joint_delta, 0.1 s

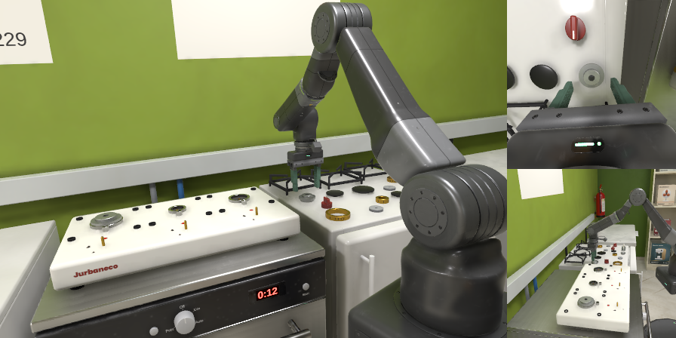R joints 15 50 68 0 62 0, 615 -219 900, 0 0 -100, 26 97 0, 72. Torso joints 444. Base. Camera -159 528 1215, 80 -56 -23, -58 -81 -7

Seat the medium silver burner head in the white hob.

R499507510500483501500 B500500500
